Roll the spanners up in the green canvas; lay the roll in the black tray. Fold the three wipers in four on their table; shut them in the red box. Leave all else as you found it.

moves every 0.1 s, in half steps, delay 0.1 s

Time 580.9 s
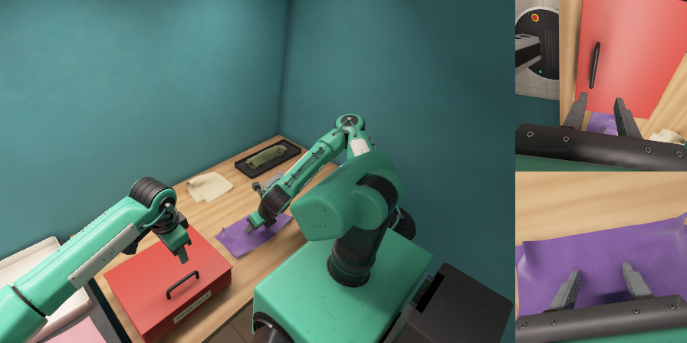C537 R509707440472591530574500568062e590627481 L460658371510599510431500573040e406617287

hold
R501498498500500500497
hold
hold
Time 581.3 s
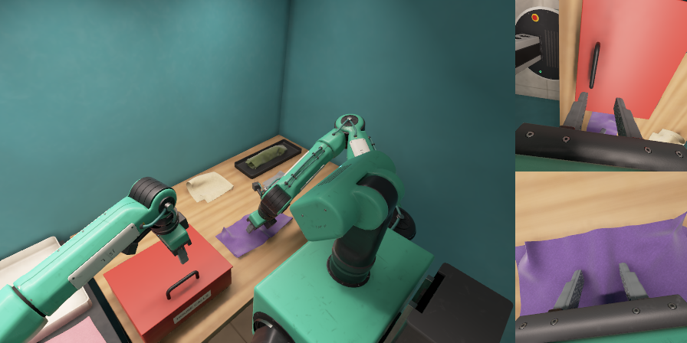C537 R509707440472591530574500568053e590627481 L460658371510599510431500573040e406617287

R502500501500500500494
hold
R501500498500500500497
R501500498
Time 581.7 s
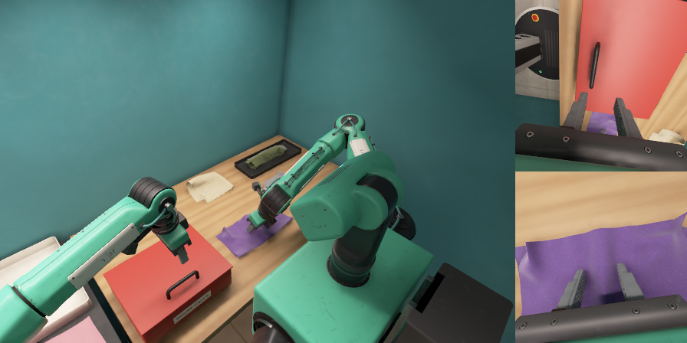C537 R509707440472591530574500568044e590627481 L460658371510599510431500573040e406617287

hold
R503500499500500500494
hold
R501500498500500500497
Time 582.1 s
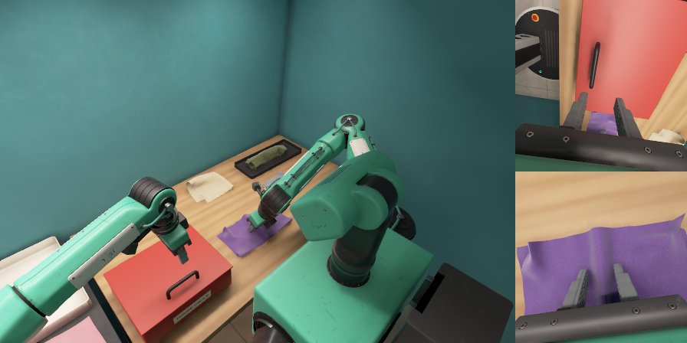C537 R509707440473591530574500568038e590627481 L460658371510599510431500573040e406617287

hold
R500498500500500500494
R502500501
hold
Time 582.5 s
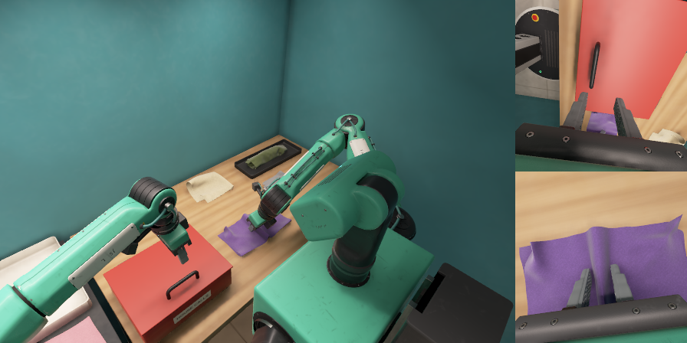C537 R509707440473591530574500568029e590627481 L460658371510599510431500573040e406617287

hold
R501500498
hold
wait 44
R503500499500500500494
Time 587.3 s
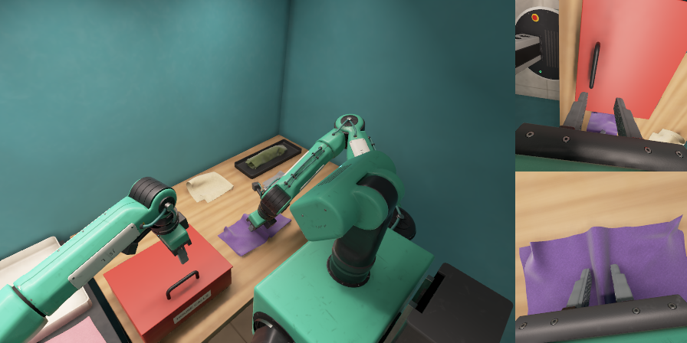C537 R509707440473591530574500568029e590627481 L460658371510599510431500573040e406617287

hold
R501498498500500500497
hold
hold
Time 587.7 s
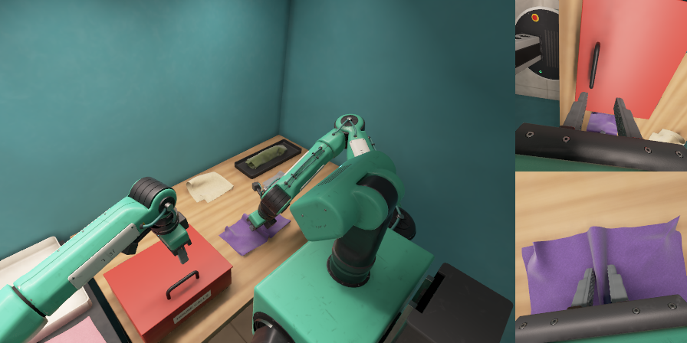C537 R509707440473591530574500568020e590627481 L460658371510599510431500573040e406617287

R502500501500500500494
hold
R501500498500502500497
R501500498
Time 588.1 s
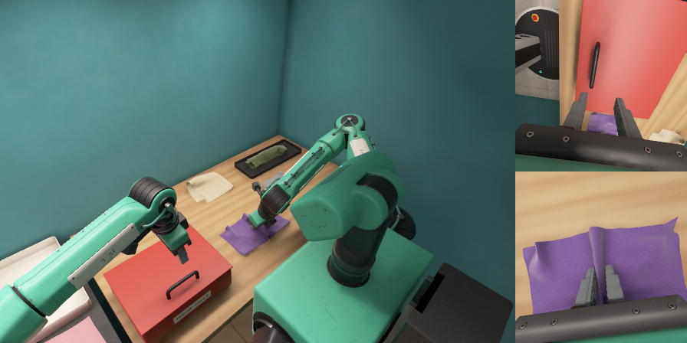C537 R509707440473591530574500567011e590627481 L460658371510599510431500573040e406617287

hold
R503500499500500500497
R503500499502498501497
R500498500502498501497
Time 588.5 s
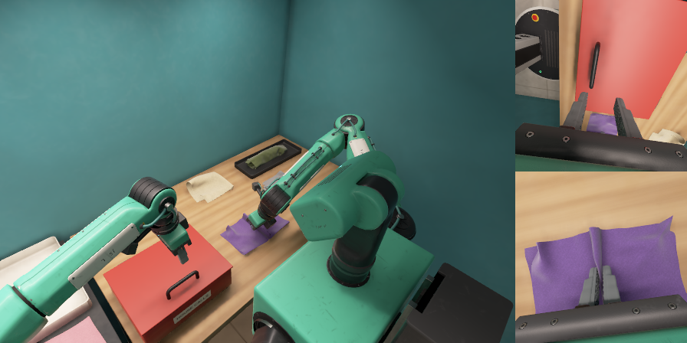C537 R509707440473591530574500567007e590627481 L460658371510599510431500573040e406617287

R500498500500500500500
R501500498
hold
hold
hold
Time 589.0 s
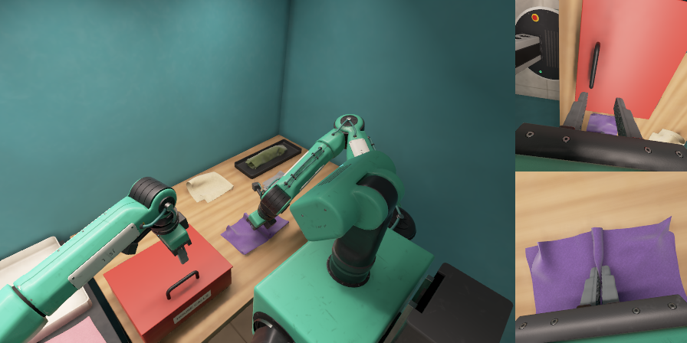C537 R509707440473591530574500567005e589627481 L460658371510599510431500573040e406617287

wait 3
R501492498e500490500
R501484498e503484499
R498472499
R496464498
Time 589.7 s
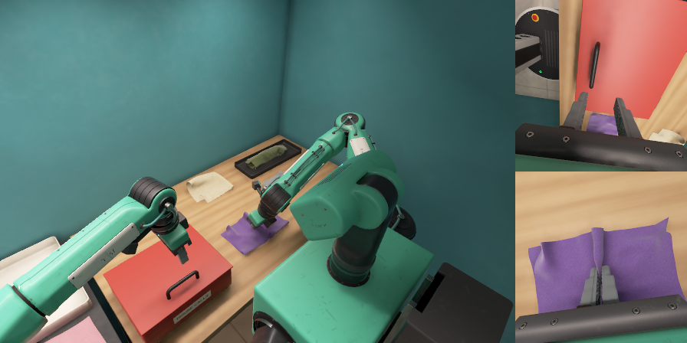C537 R509704440473591530574500567004e590625481 L460659371510599510431500573040e406617287

R497464496
R497468496
R499476497
R498484499
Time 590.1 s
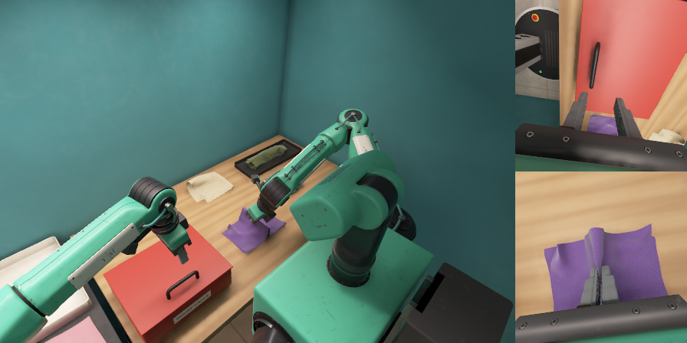C537 R508697439473591530574500567004e590621480 L460658371510599510431500573040e406617287

R500492500
hold
R503498499
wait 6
R503484499
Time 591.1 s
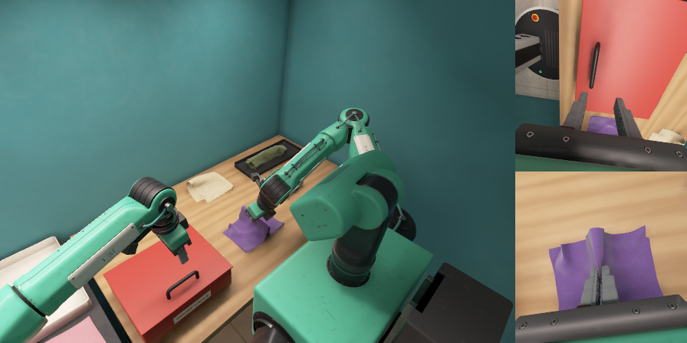C537 R508696439473591530574500567004e591621480 L460658371510599510431500573040e406617287

R504468500
R507452499e517472493
R507442499e521466490
R510440498e524470492
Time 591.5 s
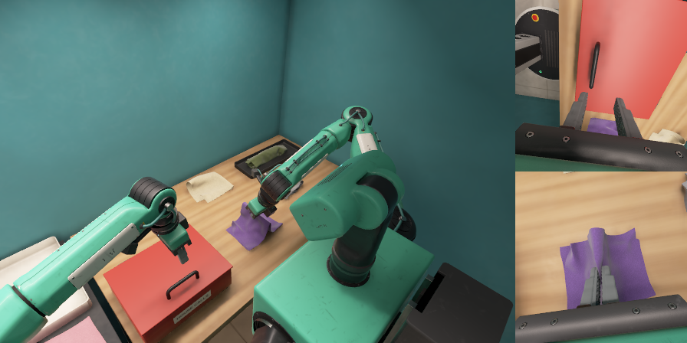C537 R509689439473591530574500568004e594615479 L460658371510599510431500573040e406618287

R513444500e528478494
R521446503497500501500e541484493
R525448508496500503500e555488493
R536448513496498505500
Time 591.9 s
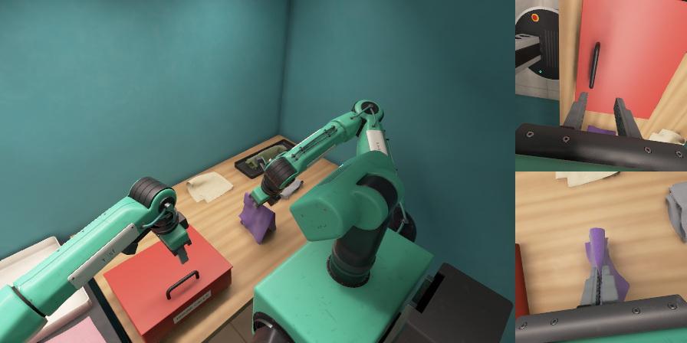C537 R512677440472591529574501568004e603611477 L460659371510599510431500573040e406618287

R543454517496498505500
R548466519495498506500
R548480519496500505500
R549490518496500505500
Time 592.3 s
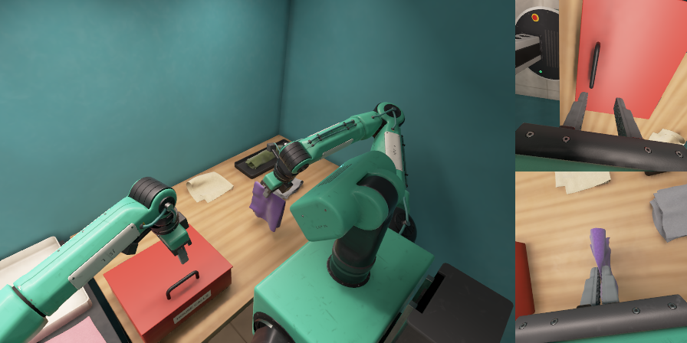C537 R521669444468591526573507569005e621616474 L460658371510599510431500573040e406618287

R549496518496500505500
R551500518496500505500
R554500518496500505500
R557500519496500505500
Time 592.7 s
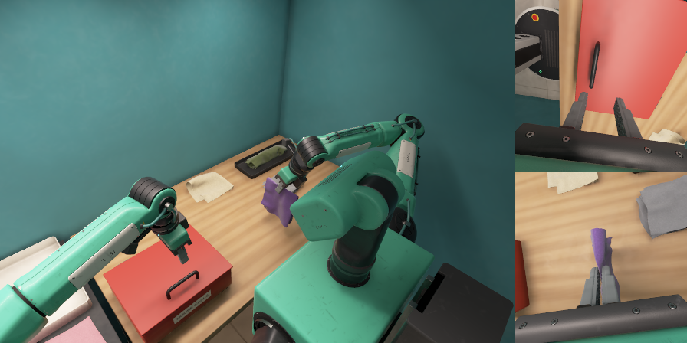C537 R531669448464591522572511568004e639625470 L460658371510599510431500573040e406618287

R558500517496500503500
R554498518496500503500
R546498516496500503500
R536500513
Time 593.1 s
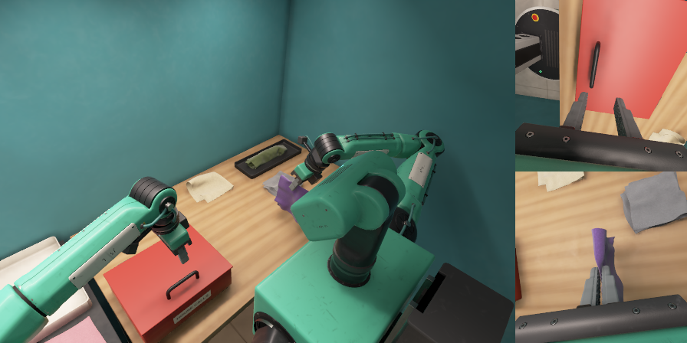C537 R542669451462590520572515568004e651633464 L460658371510599510431500573040e406618287

R525500508499502502500
R513498504
R504498500
hold
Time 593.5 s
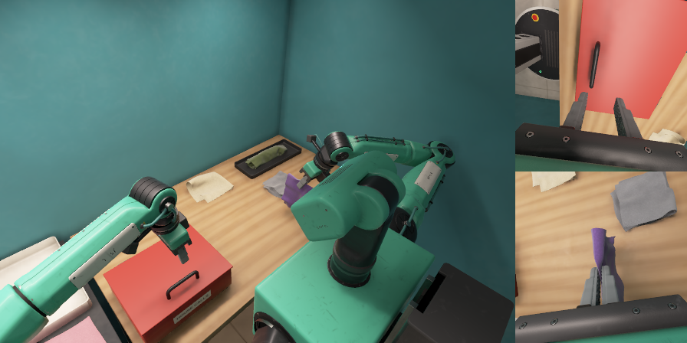C537 R548669454461590519572517567004e658639459 L460658371510599510431500573040e406618287

hold
hold
hold
hold
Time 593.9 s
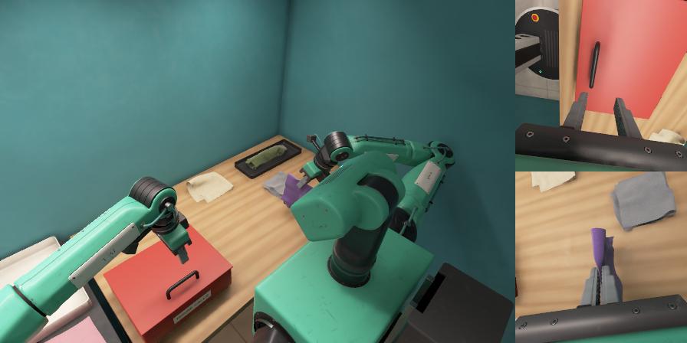C537 R548669454461590519572517567004e658639459 L460658371510599510431500573040e406618287

hold
hold
R507506504497500501500
R515514510496500503500
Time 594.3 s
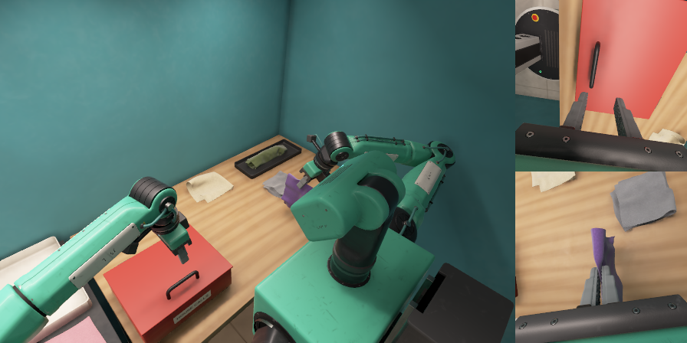C537 R548669454461590519572517567004e659640458 L460658371510599510431500573040e406618287

R525524517497500505500
R531530522496500507500
R534530526495500506500
R536530527493500505500
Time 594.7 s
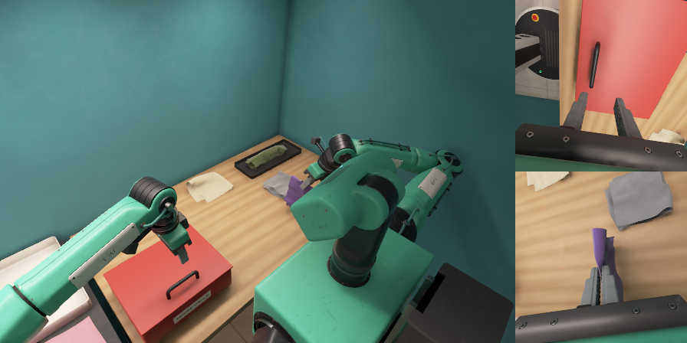C537 R553675458457589516571522567004e668648449 L460658371510599510431500573040e406618287

R534530526495500506500e536542453
R535530524495500506500
R537528525495500506500
R539528526493500505500
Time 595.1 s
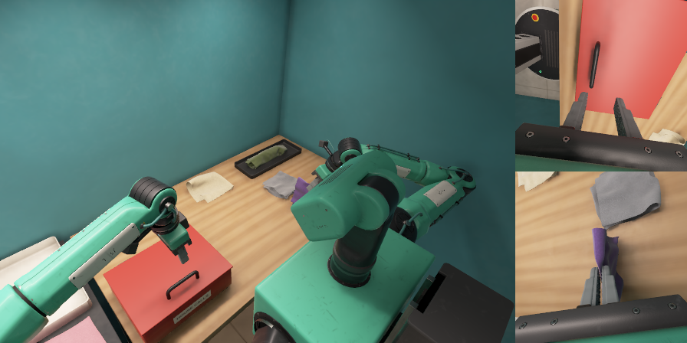C537 R560681464453587512570529566004e675656439 L460658371510599510431500573040e406618287

R537528525496500505500
R537528525496500505500
R538528523496500505500e519526461
R537528525496502505500e515526465
